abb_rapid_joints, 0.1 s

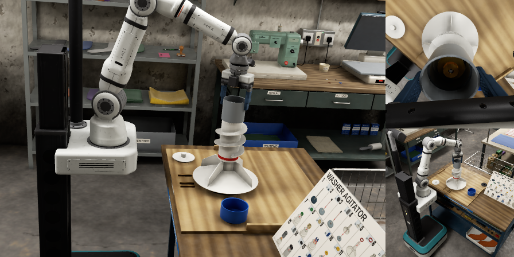R joints 13 12 102 0 66 115, 518 -101 349, 0 1 -100, 79 -61 0, 85. Torso joints 514. Base. Camera 88 -1752 917, 16 91 -37, 99 -13 9
MoveAbsJ [12.6,11.7,102.5,0.3,66.0,115.1], vmax, fine, tool0;
g_MoveTo 85.2;
Set_torso [513.6];
Set_base [0.0,0.0,0.0];

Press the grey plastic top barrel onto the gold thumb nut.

MoveAbsJ [12.6,12.9,103.7,0.3,63.6,115.2], vmax, fine, tool0;
g_MoveTo 67.7;
Set_torso [512.3];
Set_base [0.1,0.0,0.0];
